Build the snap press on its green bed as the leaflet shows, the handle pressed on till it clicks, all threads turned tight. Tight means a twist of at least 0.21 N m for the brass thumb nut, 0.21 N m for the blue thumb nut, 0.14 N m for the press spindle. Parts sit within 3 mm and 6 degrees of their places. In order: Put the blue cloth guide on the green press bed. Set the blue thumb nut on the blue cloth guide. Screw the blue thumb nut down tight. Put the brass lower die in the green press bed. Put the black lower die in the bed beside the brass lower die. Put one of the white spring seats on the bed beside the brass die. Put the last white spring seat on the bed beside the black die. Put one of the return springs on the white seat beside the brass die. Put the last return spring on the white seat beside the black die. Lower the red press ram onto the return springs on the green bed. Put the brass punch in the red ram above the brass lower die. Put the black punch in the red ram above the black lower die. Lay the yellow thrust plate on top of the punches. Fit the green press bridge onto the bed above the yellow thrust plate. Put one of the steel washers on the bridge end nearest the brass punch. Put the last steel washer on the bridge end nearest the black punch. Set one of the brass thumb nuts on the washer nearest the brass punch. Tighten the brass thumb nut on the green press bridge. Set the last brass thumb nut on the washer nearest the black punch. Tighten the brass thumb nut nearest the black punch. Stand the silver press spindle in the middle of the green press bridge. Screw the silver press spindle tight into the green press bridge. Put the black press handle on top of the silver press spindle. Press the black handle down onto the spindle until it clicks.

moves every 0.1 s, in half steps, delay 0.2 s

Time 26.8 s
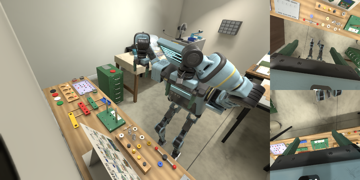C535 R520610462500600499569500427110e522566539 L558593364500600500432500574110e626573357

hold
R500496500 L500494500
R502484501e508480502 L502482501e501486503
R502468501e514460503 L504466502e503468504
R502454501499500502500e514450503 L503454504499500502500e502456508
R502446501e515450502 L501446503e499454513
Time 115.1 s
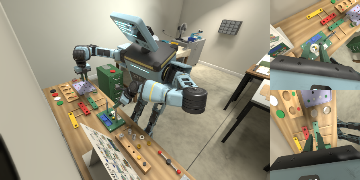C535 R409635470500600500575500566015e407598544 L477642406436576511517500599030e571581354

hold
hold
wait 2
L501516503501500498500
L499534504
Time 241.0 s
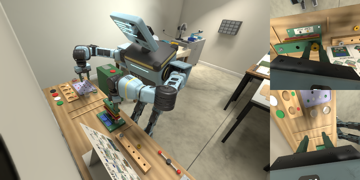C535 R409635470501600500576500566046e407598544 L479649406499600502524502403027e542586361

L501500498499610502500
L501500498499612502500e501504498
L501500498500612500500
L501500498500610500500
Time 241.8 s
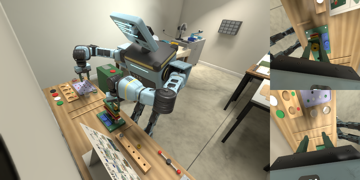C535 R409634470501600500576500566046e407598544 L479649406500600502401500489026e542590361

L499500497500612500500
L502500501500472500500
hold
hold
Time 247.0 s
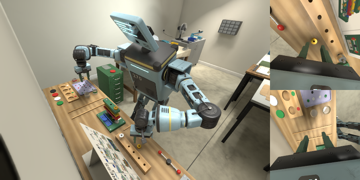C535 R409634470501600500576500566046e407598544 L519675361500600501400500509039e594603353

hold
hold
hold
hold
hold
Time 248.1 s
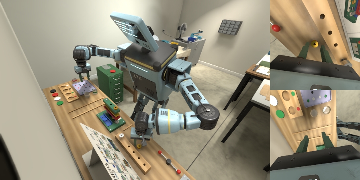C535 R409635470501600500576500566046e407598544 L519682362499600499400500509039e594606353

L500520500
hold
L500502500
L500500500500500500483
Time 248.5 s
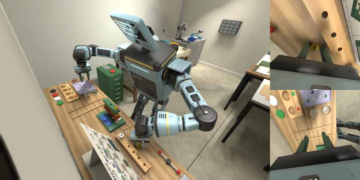C535 R409635470501600500576500566046e407598544 L519687362499600499400500508039e593608353

hold
hold
hold
hold
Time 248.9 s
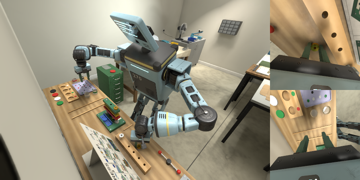C535 R409635470501600500576500566046e407598544 L519687362499600499400500508027e593609353

L500500500500500500493
L500500500500500500504
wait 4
L499474502500498500500e501482498
L498446503500496500500
L491424511500486500500
L483414522500470500500
L468414534500452500500
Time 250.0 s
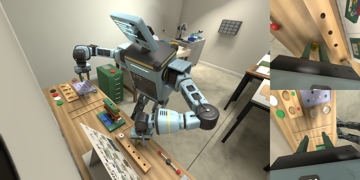C535 R409634470501600500576500566046e407598544 L519679362499600499400499505027e593605353

L458424547500434500500
L450438558500422500500e438472493
L445448562500414500500e426472497
L444454564500410500500e423478500
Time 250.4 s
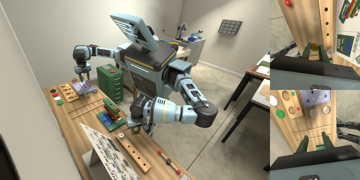C535 R409635470501600500576500566046e407598544 L511661371500600499407499464027e588600352

L443456566501408503500e419478507
L443458566501408503500e422478509
L443456566501408503500e421474515
L442456567500406500500e418472520
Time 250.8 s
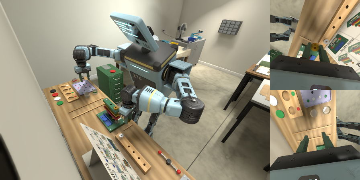C535 R409635470501600500576499566046e407598544 L499651385500600499450499413027e571594352

L442454567500406500500e419470526
L442454567499404502500e422464533
L441454569501404503500e426460537
L441454569501404503500
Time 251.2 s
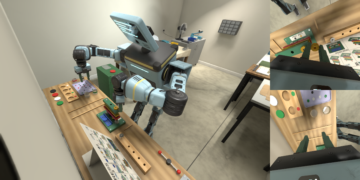C535 R409634470501600500576500566046e407598544 L486641400501600499519499402027e552588357

L441454569499404502500
L441454569499404502500
L441460569501404503500
L442478567501406503500
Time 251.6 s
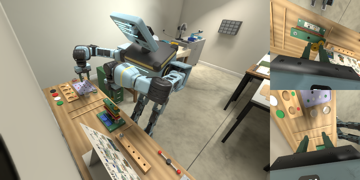C535 R409634470501600500576500566046e407598544 L473631415501600499580499440027e536579367

L443504566501408503500
L456536550500430500500
L474562529500458500500
L490562512501480503500
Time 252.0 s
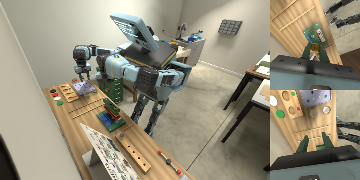C535 R409635470501600500576500566046e407598544 L461629430500600499600500505027e522573380

L498542503
L500522500500498500500
L501510498
hold
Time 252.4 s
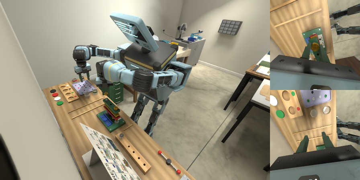C535 R409635470501600500576500566046e407598544 L458640433500600500598500518027e517578383

hold
L500500500
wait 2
L500508488502500501500
L501516479504500501500
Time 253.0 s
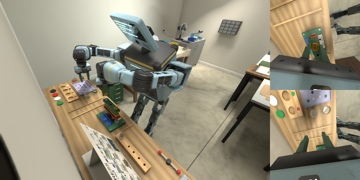C535 R409635470501600500576500566046e407598544 L458641433500600500598500519027e517579383

L503520485
L501522496502500501500
L501518503
L499514502
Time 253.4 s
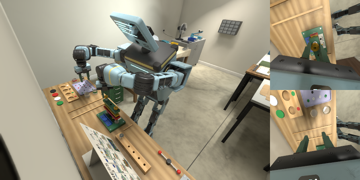C535 R409635470501600500576500566046e407598544 L459644430500600502598500519027e518581381

L500512500
L500510500
L500506500
hold
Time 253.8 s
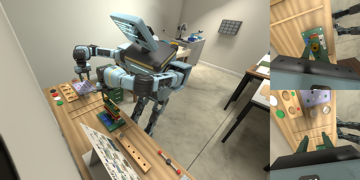C535 R409634470501600500576500566046e407598544 L459647430500600502598500519027e518583380

hold
L500506500500550500500e500502500
L500506500500598500500
L500506500500614500500
L500506500500616500500
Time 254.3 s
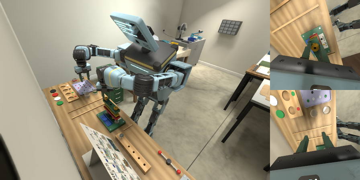C535 R409634470501600500576500566046e407598544 L459647430500600502600500493027e518583380

L500506500499618502500
L500506500502618501500
L498506499502618501500
L498506499500616500500
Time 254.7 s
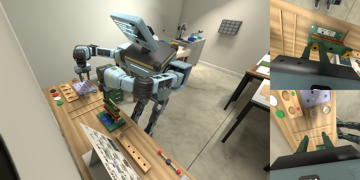C535 R409635470501600500576500566046e407598544 L459647430500600501559501419027e518586380

L498506499500616500500
L498506499502618501500
L498506499502618501500
L497506501500616500500
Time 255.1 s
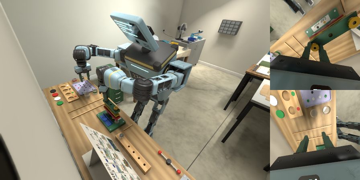C535 R409634470501600500576500566046e407598544 L459647430501600501475501403027e518588380

L497506501500618500500e500502500
L497506501502618501500
L499506502502618501500
L499506502500616500500
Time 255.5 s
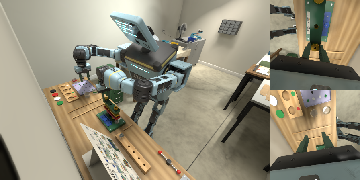C535 R409634470501600500576500566046e407598544 L459648429501600501409501458027e518590380

L499506502500616500500
L499506502500618500500
L499506502500618500500
L499506502500618500500
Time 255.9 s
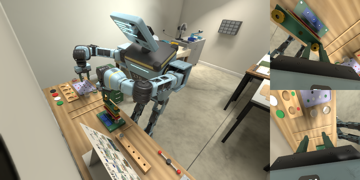C535 R409634470501600500576500566046e407598544 L459648429500600500410500543027e518591380

L499506502500618500500
L499506502500618500500
L501506503500618500500
L499506502500602500510
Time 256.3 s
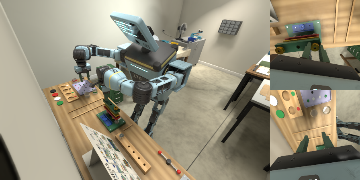C535 R409634470501600500576500566046e407598544 L458648430500600500476500597027e518593379

L500506500501520498508
L500504500500434500500
L500498500500398500500e500488500
L500498500500390500500
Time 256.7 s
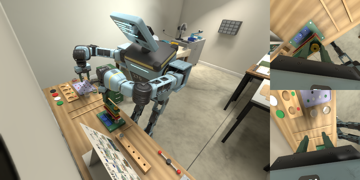C535 R409635470501600500576500566046e407598544 L458649430500600501514499599035e517594379

L501500498500388500500
L501500498500388500500
L500500500500390500500
L502500501500390500500
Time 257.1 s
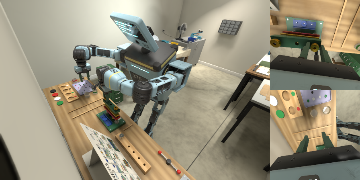C535 R409634470501600500576500566046e407599544 L458648430500600500436500577035e517592379

L502500501500388500500
L500500500500388500500
L500500500500390500500
L500500500500390500500e503488499
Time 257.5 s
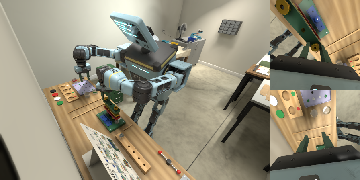C535 R409634470501600500576500566046e407598544 L459648430500600501400500503035e518592379

L500500500500388500500
L500500500500388500500
L500502500500390500500
L500500500500390500500
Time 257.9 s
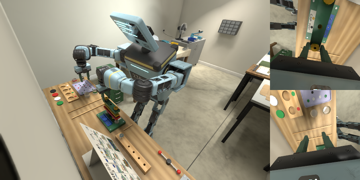C535 R409634470501600500576500566046e407598544 L459648430501600501432501427035e518590380

L500500500500388500500
L500500500500388500500
L500500500500390500500
L500500500500390500500e501484503
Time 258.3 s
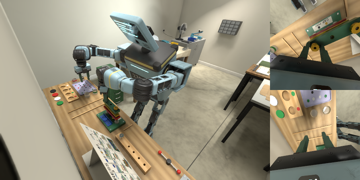C535 R409635470501600500576500566046e407598544 L459648430500600501510501401035e518589380

L500500500500388500500
L499500502500388500500
L500502500501390498500
L500500500501390498500
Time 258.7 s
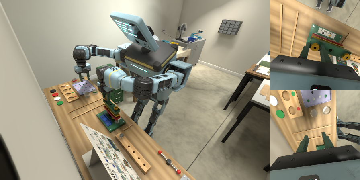C535 R409634470501600500576500566046e407598544 L459648430500600501581501442035e518586380

L500498500498388499500
L500498500498396499500
L500500500500436500500
hold
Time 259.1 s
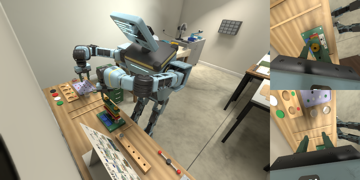C535 R409635470501600500576500566046e407598544 L459648430500600501598500522035e518583381

hold
hold
L500500500500546500488
L500500500500594500500
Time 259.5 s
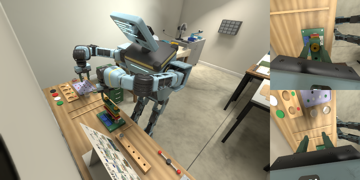C535 R409635470501600500576500566046e407598544 L459648430500600501592500539035e518583381

L500502500500610500500
L500502500500612500500
L500502500500612500500e502506497
L500502500500610500497
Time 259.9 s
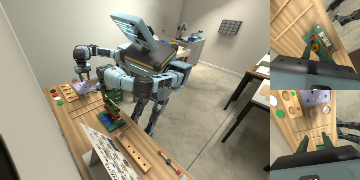C535 R409634470501600500576500566046e407598544 L459648430500600501597500474026e518585380

L498502499500610500500
L498502499502612501500
L498502499502612501500
L497502501500612500500
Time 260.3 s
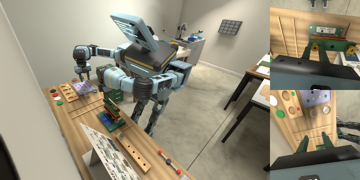C535 R409634470501600500576500566046e407598544 L459648430500600501545501410025e518587380

L499502502500610500500
L499502502502610501500
L499502502502612501500
L499502502502612501500
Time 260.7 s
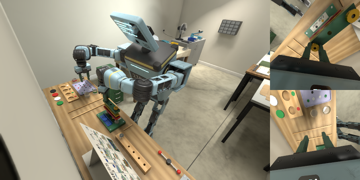C535 R409634470501600500576500566046e407598544 L459648430501600501462501407025e518589380

L499502502502612501500
L499502502502612501500e501502498
L499502502500610500500
L499502502500610500500
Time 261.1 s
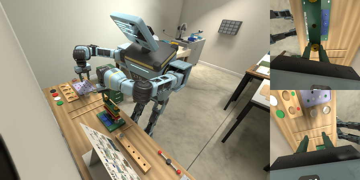C535 R409635470501600500576500566046e407598544 L459648430500600501405501467025e518591379

L499502502502612501500
L499502502502612501500
L499502502500612500500
L499502502500612500500
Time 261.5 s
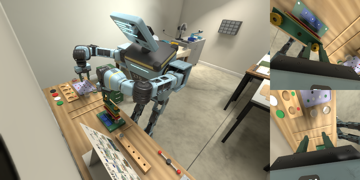C535 R409634470501600500576500566046e407598544 L459648430500600501413500549026e518592379

L499502502502612501500
L500502500502610501500
L500502500500610500500
L500502500500602500509
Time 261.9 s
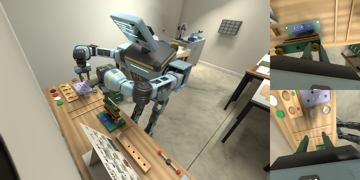C535 R409634470501600500576500566046e407598544 L459648430500600501480499598026e518594379

L500502500500550500500
L500500500500492500500
L500498500500466500500
L500498500500462500500
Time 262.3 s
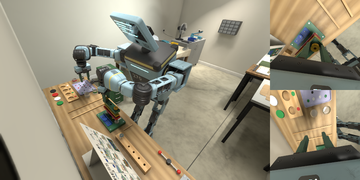C535 R409635470501600500576500566046e407598544 L459649430500600501531499595035e518595379

L500500500500462500500
L500500500500458500500e500492500
L500500500500432500500
L500500500500404500500
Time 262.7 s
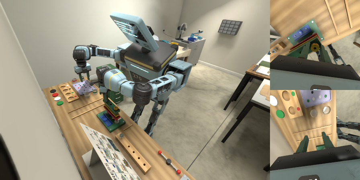C535 R409635470501600500576500566046e407598544 L459649430500600501502499600035e518594379

L500502500500392500500
L500500500500390500500
L500500500500390500500
L500500500500390500500
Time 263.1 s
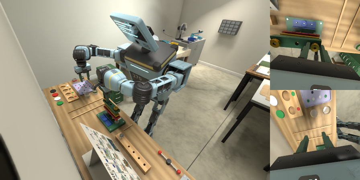C535 R409634470501600500576500566046e407598544 L459649430500600501436499577035e518593379

L500500500501388498500e499492502
L500500500501388498500
L500500500500390500500
L500500500500390500500
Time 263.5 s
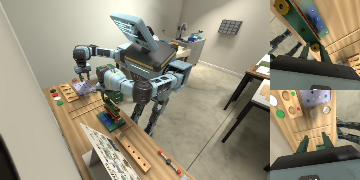C535 R409635470501600500576500566046e407598544 L459649430500600501400500503035e518592379

L500500500500388500500
L500500500498388499500
L500500500498390499500
L500500500500390500500e502486501
